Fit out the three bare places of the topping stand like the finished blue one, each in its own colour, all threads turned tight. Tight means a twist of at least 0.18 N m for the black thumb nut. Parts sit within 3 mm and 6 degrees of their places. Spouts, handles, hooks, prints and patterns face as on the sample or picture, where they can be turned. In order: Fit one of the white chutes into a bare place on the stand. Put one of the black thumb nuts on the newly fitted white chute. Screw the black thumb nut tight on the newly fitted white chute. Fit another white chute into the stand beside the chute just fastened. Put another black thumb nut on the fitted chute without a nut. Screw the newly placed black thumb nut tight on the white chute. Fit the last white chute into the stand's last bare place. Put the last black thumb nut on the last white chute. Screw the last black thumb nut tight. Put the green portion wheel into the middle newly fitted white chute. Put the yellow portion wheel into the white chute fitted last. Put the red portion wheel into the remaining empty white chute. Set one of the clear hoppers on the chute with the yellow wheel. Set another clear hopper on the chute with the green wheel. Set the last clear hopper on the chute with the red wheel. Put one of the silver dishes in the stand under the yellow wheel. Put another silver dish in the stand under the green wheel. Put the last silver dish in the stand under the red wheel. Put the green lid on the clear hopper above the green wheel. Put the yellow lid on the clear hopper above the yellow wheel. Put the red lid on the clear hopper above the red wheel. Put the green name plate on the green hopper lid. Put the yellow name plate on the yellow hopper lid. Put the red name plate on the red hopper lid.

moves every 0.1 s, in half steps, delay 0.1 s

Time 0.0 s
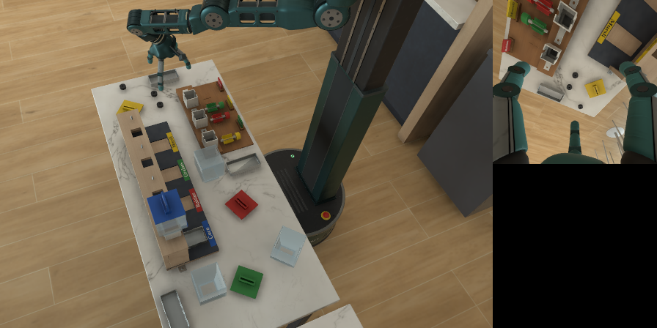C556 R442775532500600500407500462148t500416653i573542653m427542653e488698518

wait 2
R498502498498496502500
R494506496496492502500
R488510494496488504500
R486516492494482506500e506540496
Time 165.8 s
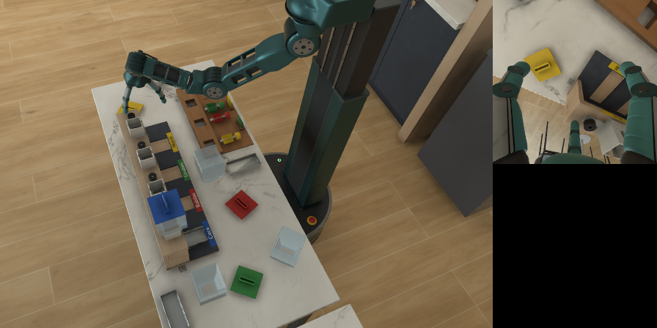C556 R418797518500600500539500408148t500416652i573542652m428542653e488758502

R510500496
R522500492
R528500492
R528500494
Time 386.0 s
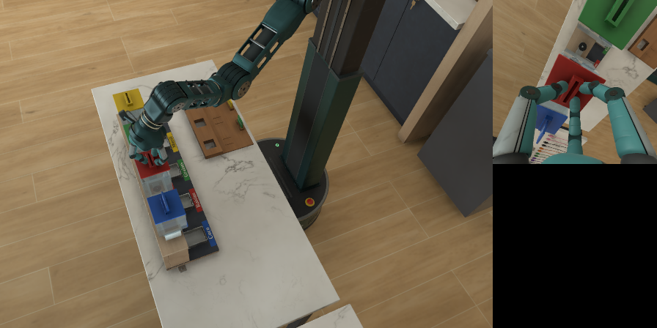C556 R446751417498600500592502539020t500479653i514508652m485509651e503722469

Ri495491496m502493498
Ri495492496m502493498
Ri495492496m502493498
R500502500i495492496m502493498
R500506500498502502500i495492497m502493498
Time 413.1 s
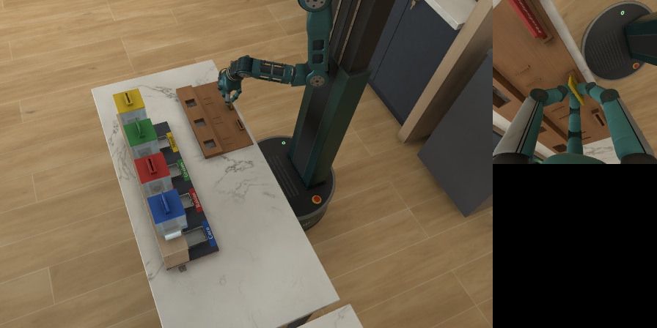C556 R501826545500600500579500439007t500488653i512507654m491505653e581766529

Rt500512494i483490491m514492491
Rt500521488i472484480m524486481
Rt500526483i465480471m531482473
Rt500523485
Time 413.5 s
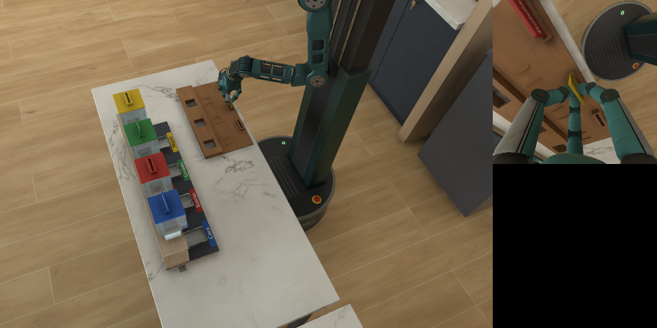C556 R501826545500600500579500439001t500493651i511506653m494503651e581766529

hold
hold
R500482500
R496462498
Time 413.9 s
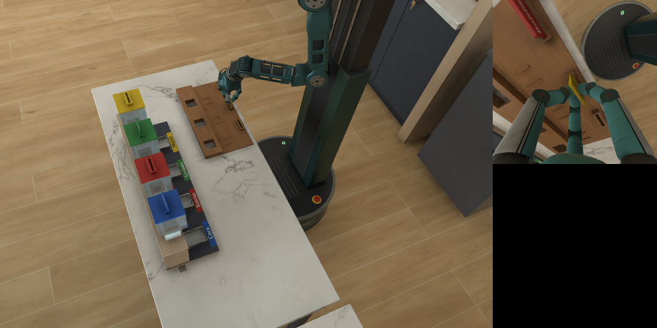C556 R501825545500600500579500439000t500494651i511506653m494503651e581766529

R482444486
R466432474
R448428461500498498500
R436432453
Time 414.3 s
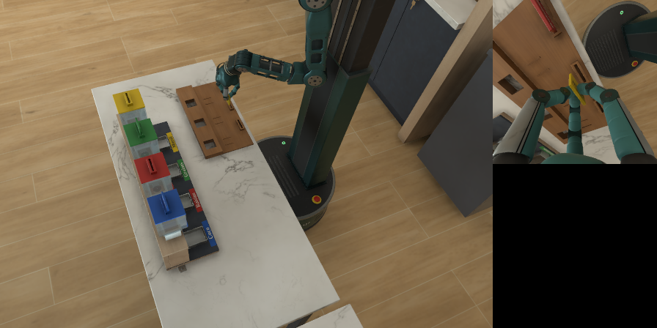C556 R496813541499600500580501439000t500494651i511506653m494503651e573768530

R431432447
R431434445
R431434445500500498500
R431434445
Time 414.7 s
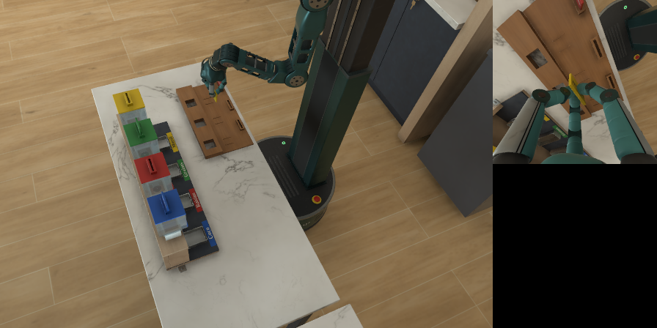C556 R482799530500600500580500440000t500494651i511506653m494503651e552768528

R431434445
R431436447
R431436447
R431434447500500498500
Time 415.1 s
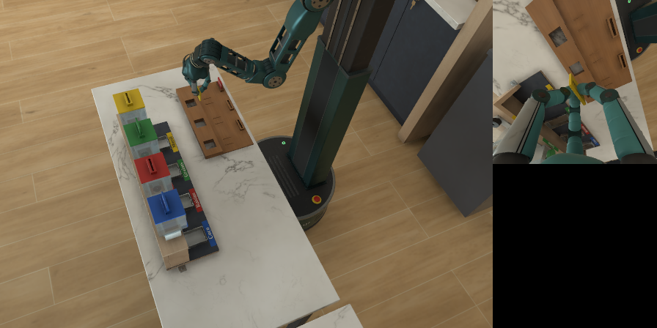C556 R467785518501600501580500440000t500494651i511506653m494503651e531762521

R431432445
R431434445
R431434445
R433434447
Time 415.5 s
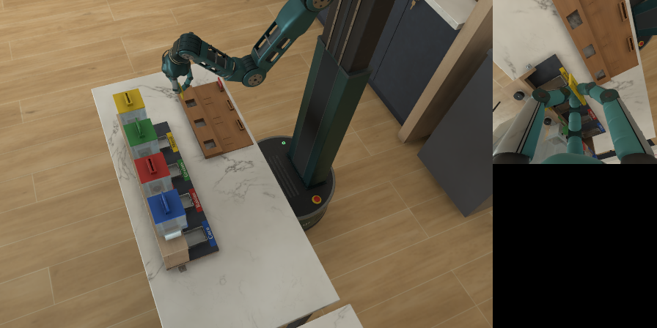C556 R450769505502600501580499440000t500494651i511506653m494503651e513750512

R431434447
R431434447500500500500
R431434445
R431434445
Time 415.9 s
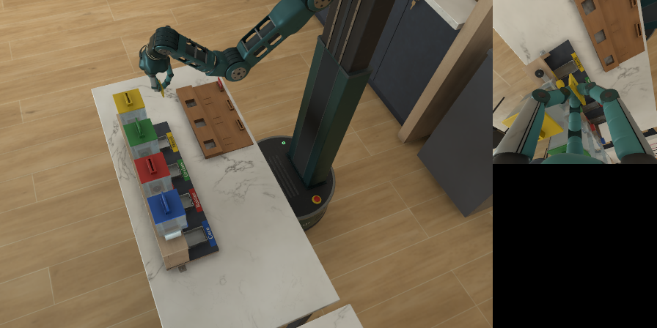C556 R437757495503600501580498440000t500494651i511506653m494503651e499733504

R433436447498500500500
R436440449
R442452455
R454470466
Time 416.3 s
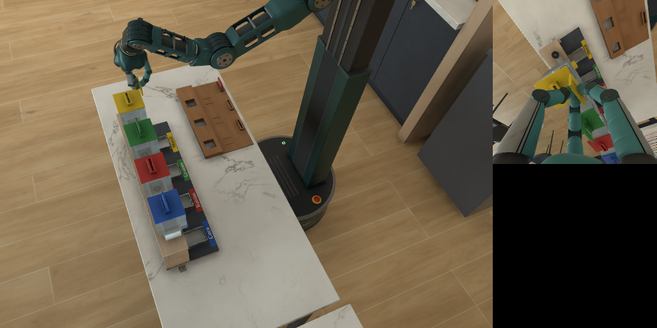C556 R422742483504600501580498440000t500494651i511506653m494503651e489711497

R470498476
R482518486500500500500
R492526494
R496520498
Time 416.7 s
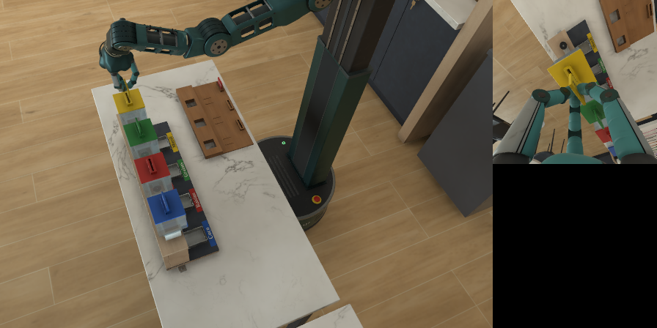C556 R417743479504600501580497440000t500494651i511506653m494503651e487703495

R500512500
hold
hold
R500504502
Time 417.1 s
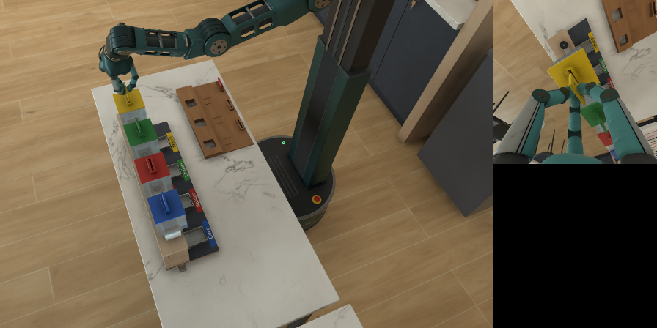C556 R417745479504600501580498440000t500494651i511506653m494503651e487704495

R498508504500500498500
R496510504500500496500
R496506502
R498504502500502498500
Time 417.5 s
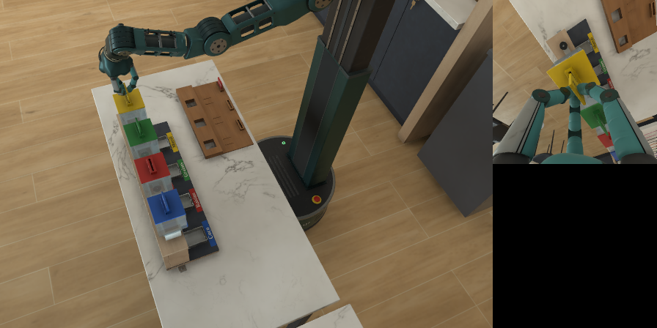C556 R417747480505600501580496440000t500494651i511506653m494503651e486702496

hold
hold
hold
R500502500
hold
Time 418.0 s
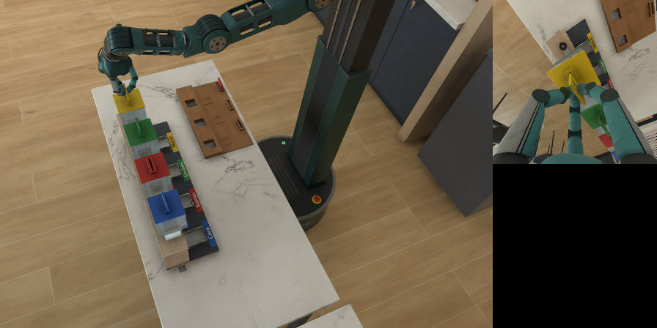C556 R416747480506600501579496439000t500494651i511506653m494503651e486701496

R500506498
R500510498
R500516500
R500518502
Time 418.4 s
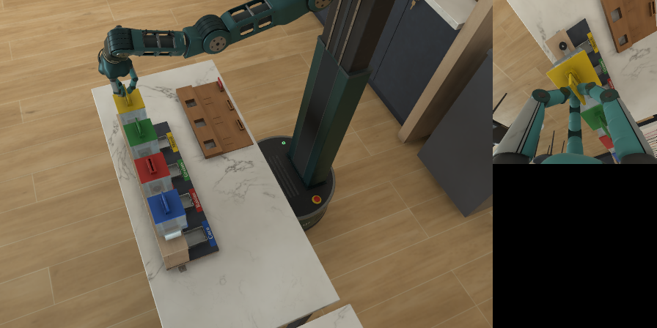C556 R416749480506600501579496439000t500494651i511506653m494503651e486702496

R500512502
R500504500
hold
hold
Rt500518487i469482475m525485478
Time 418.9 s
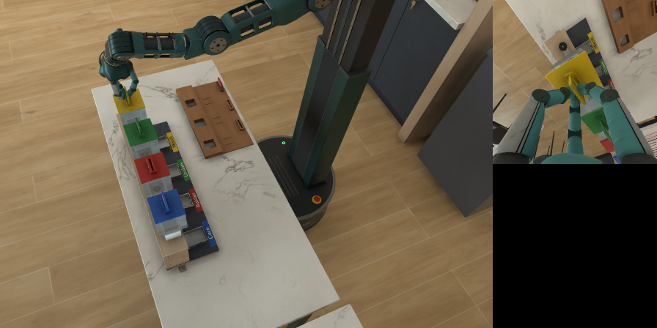C556 R416751480506600501579496439000t500494651i511506653m494503651e486703496

Rt500506495i483490488m511493490
Rt500491500i501501497m494504499
Rt500486502i508504499m487507501
Rt500484503i509505500m486508503
Rm487507503
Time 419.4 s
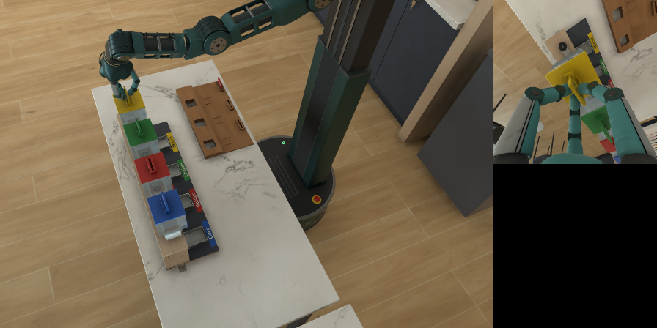C556 R416751480506600501579496439020t500481652i516509652m485509651e486703496

Rt500497501i503502501m496503501
Rt500501500
Rm502499500
hold
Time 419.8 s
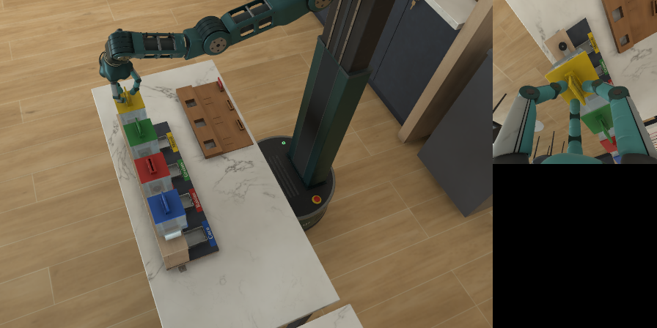C556 R416751480506600501579496439028t500478653i519511653m480511653e486703496

hold
R500484500i499500500
R500470500
R500462500
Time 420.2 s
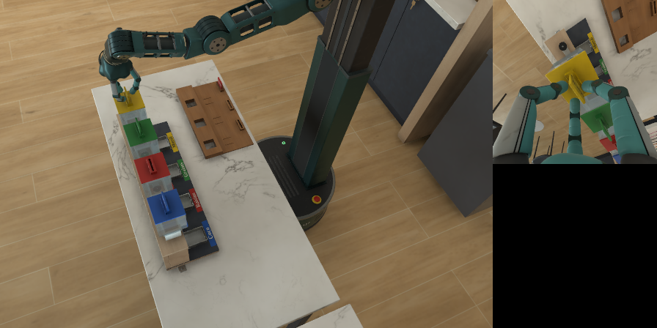C556 R416748480506600501579496439027t500478653i519511653m481511653e486702496

R502466500
R502480500
R500494500502498498500
hold
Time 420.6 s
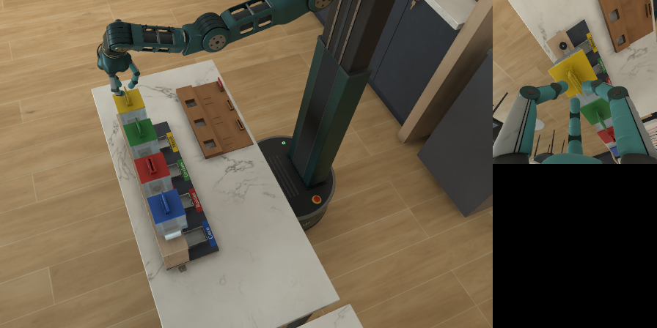C556 R416743480506600501580496440026t500478653i519511653m481511653e486699495

R500500500500500500500
hold
hold
hold
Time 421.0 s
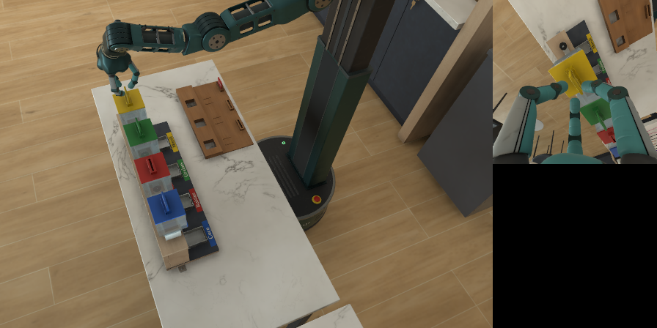C556 R416744480506600501580496440026t500478653i519511653m481511653e486699495

R500490500e500488500
R500474500e500472500
R500460500e500460500
R500458500e500458500
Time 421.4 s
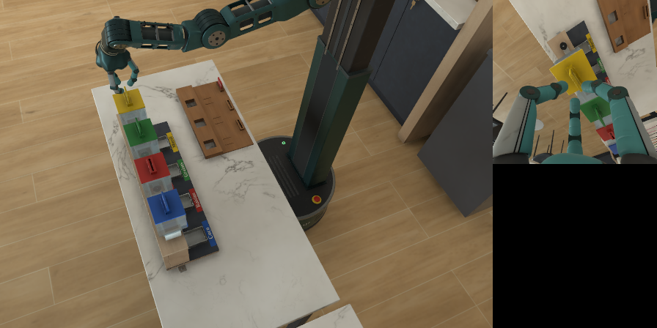C556 R416737480506600501580496440026t500478653i519511653m481511653e486694495

R500464500e500464500
R500478500e500478500
hold
hold
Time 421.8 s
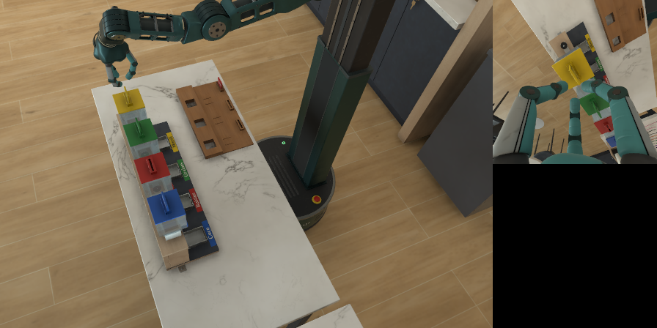C556 R416734480506600501580496440026t500478653i519511653m481511653e486689495

hold
hold
R502500502
R508508510
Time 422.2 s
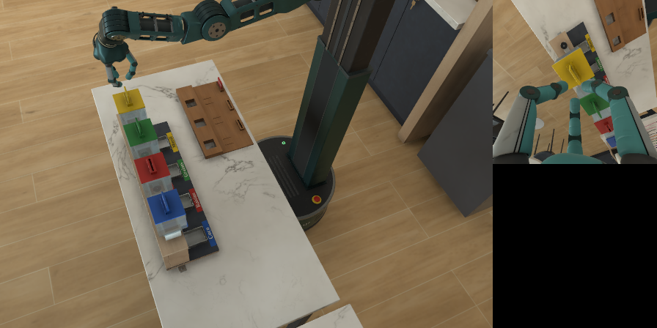C556 R416734480506600501580496440026t500478653i519511653m481511653e486689495

R518518522
R532534540
R545548558
R557558571500500502500
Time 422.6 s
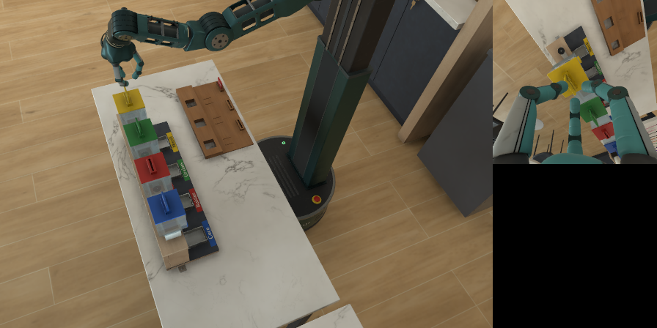C556 R424742490506600501580496440026t500478653i519511653m481511653e490707500

R561560573
R559558573
R557558571500500500500
R557560571
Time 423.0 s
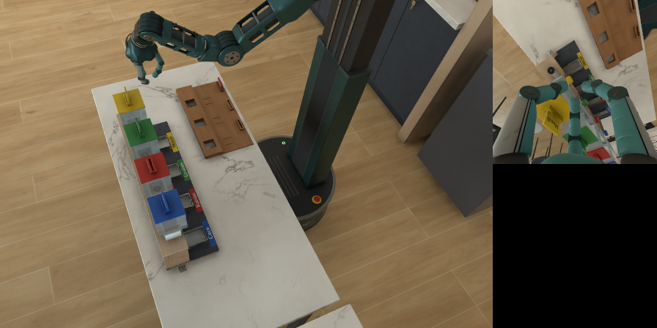C556 R437755505504600501580497440026t500478653i519511653m481511653e501729510

R557560573500500500500
R557558573
R557560573500500502500
R559560571
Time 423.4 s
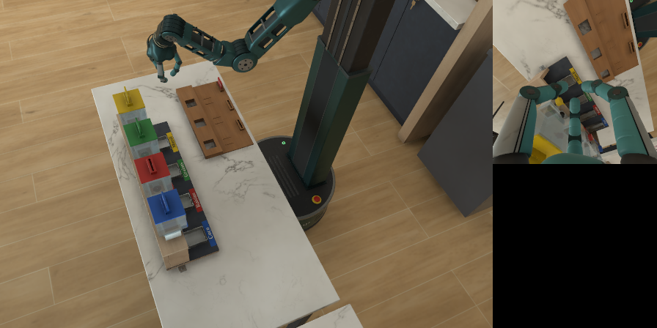C556 R448766519503600500580498440026t500478653i519511653m481511653e515743520

R559560571
R559560573
R557560573500500502500
R557560573
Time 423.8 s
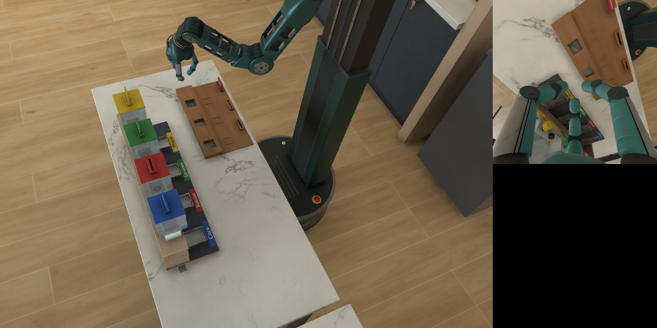C556 R460779534502600500580498440026t500478653i519511653m481511653e531752528

R557560573
R559560573
R559560571502500502500
R557560571
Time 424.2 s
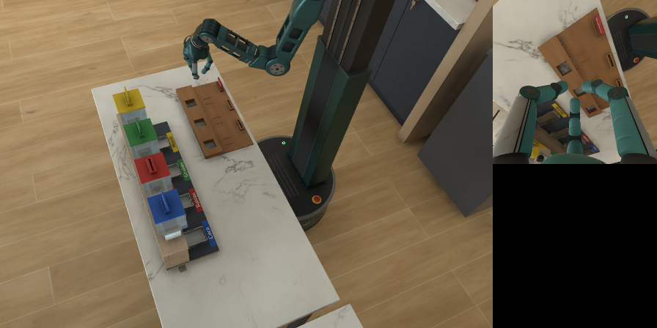C556 R474793552501600500580499440026t500478653i519511653m481511653e547757532

R557560571500500502500
R557560571
R555558569
R545554556
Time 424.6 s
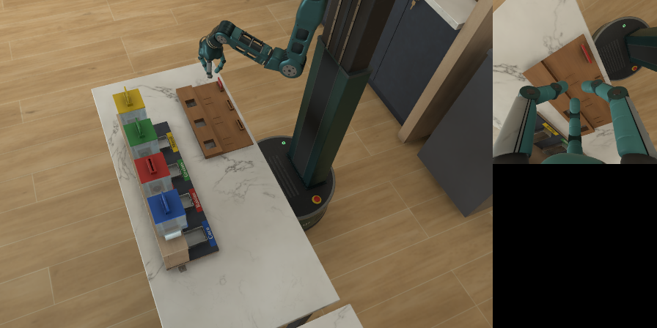C556 R486806566501600499580499440026t500478653i519511653m481511653e559758531

R536550542502500502500
R520542524
R510534510
R502520502
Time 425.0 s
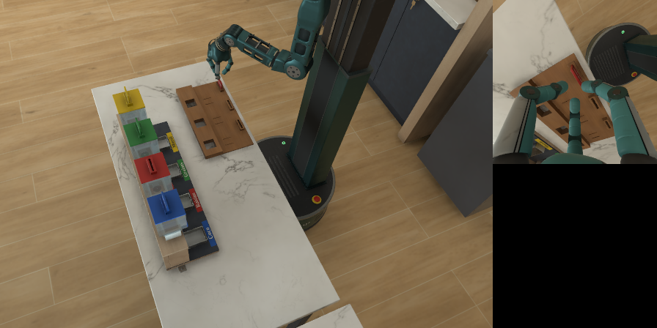C556 R490814571500600500580500440026t500478653i519511653m481511653e563758530

hold
hold
hold
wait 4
R500518502
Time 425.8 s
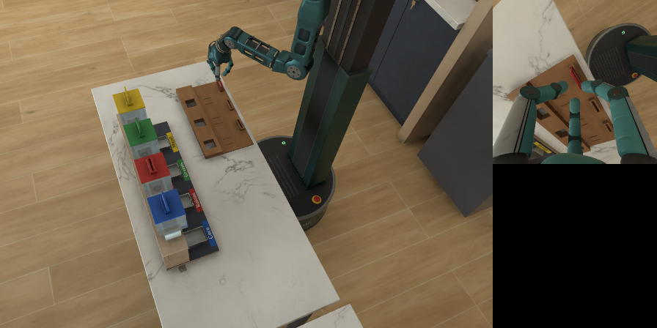C556 R490815571500600500580500440026t500478653i519511653m481511653e563758530

R500536502498502500500
R500542500
R500540500500500500500
R500532500
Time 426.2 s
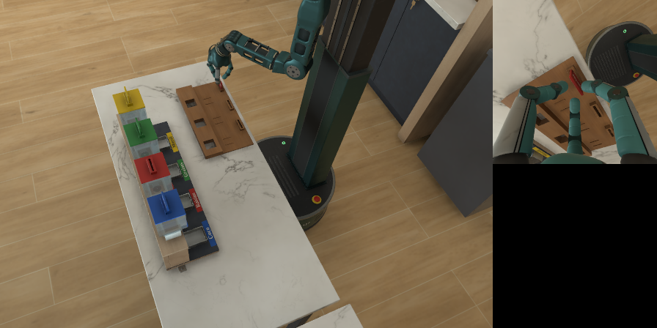C556 R490822571500600499579499439026t500478653i519511653m481511653e562758530

R500524500
hold
R500504500
hold
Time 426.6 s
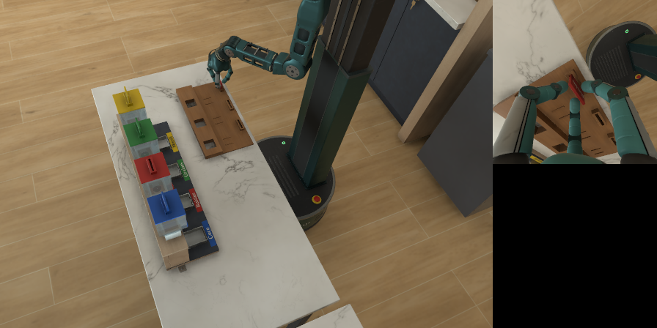C556 R490826571500600500580500439026t500478653i519511653m481511653e562758530

hold
Rt500503500i497498500m503498500
Rt500505500i495497500m505497500
Rt500505500
Rt500505500i495497500m505497500
Rt500505500i495497500m505497500
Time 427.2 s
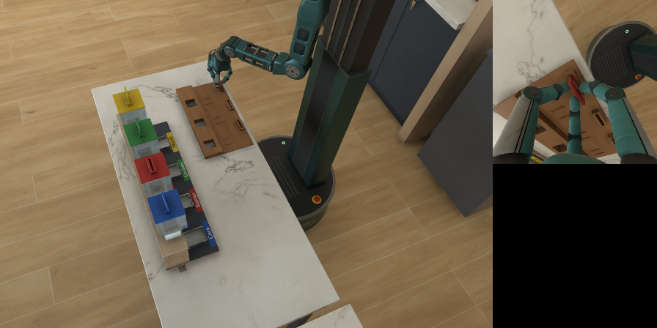C556 R490826571500600500580500439015t500484653i514508653m486508653e562758530

Rt500505500i495497500m505497500
Rt500505500i495497500m505497500
Rt500505500i499499499m501499499
Rt500506500
